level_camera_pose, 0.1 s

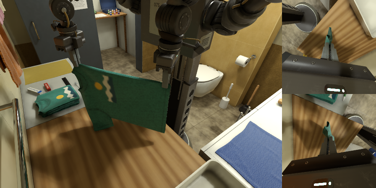R -270 313 610, 0 100 0, 38 0 92, 4. L 87 313 460, 0 100 0, -38 0 -93, 4. Base. Camera 1513, 0 62 79, 100 0 0
R432578403500600500538500592004 L522578365500600500462500407004 B500500500

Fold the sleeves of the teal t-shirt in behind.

R431574401500600500535500594006 L522574367500600500465500406006
